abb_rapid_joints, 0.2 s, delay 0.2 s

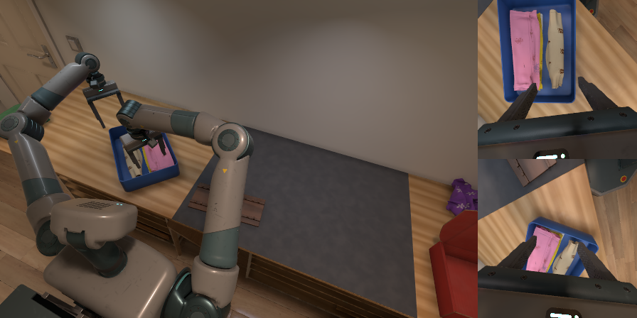R joints 126 -7 -91 91 -64 79 36, 449 215 1068, 16 12 -98, -86 50 -8, 97. L joints 121 61 -100 75 115 -111 -104, 570 496 1067, -9 -22 -97, -84 55 -4, 97. Torso joints 569. Base. Camera -41 -351 1820, 63 25 -74, 40 -92 3
T_ROB_R: MoveAbsJ [126.5,-6.8,-90.8,90.6,-63.9,79.2,36.4], vmax, fine, tool0;
T_ROB_R: g_MoveTo 97.0;
T_ROB_L: MoveAbsJ [121.0,60.6,-100.3,75.1,114.6,-111.3,-103.7], vmax, fine, tool0;
T_ROB_L: g_MoveTo 97.5;
Set_torso [568.9];
Set_base [0.0,0.0,0.0];

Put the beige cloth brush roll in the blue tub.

T_ROB_R: MoveAbsJ [127.9,6.3,-89.6,99.6,-62.7,85.7,23.3], vmax, fine, tool0;
T_ROB_R: g_MoveTo 112.0;
T_ROB_L: MoveAbsJ [125.6,64.5,-98.3,82.0,115.6,-112.1,-92.8], vmax, fine, tool0;
T_ROB_L: g_MoveTo 112.5;
Set_torso [570.1];
